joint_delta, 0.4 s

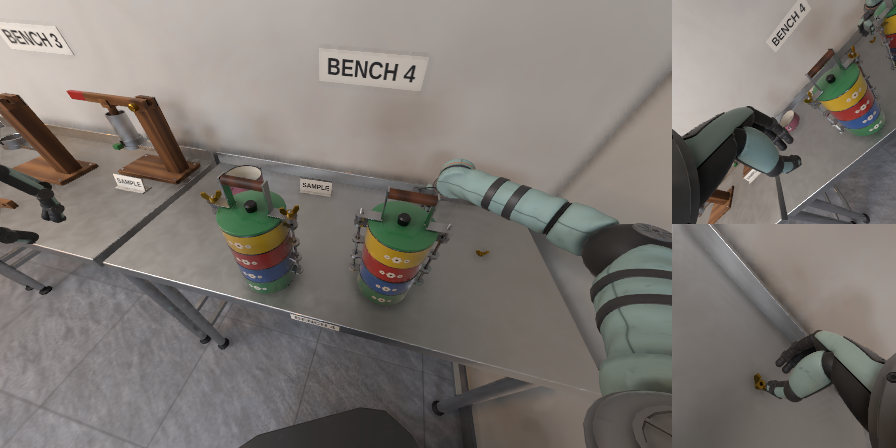R joints 62 70 -57 80 72 -69 78, 625 -422 57, 0 0 -100, 91 -42 0, 22, tips 13 22 104, 18 57 105, 3 57 105. L joints 55 123 -26 130 127 -49 29, 414 285 320, 16 -8 -98, -89 42 -18, 18, tips 13 -24 104, 18 -54 105, 4 -54 105. Torso joints 218. Base. Camera 159 -18 523, 68 -17 -71, -21 -98 3

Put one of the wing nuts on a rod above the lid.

R482471492474460510539494t500504500i500497500m500496500 L500500500500500500500501t500500500i500500500 B500500500
